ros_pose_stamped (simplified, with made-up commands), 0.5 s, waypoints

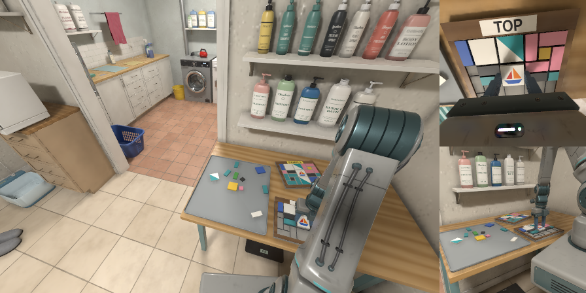R 394 -197 41, 1 0 -100, -23 -97 0, 49. Base. Camera 10 154 749, 78 4 -62, 5 -100 0
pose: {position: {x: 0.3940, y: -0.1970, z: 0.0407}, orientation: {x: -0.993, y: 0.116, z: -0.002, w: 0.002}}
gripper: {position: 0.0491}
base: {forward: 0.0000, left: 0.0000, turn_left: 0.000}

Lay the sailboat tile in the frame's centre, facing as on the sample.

pose: {position: {x: 0.3941, y: -0.1973, z: 0.0351}, orientation: {x: -0.993, y: 0.116, z: -0.003, w: 0.001}}
gripper: {position: 0.0442}
base: {forward: -0.0001, left: 0.0000, turn_left: 0.000}
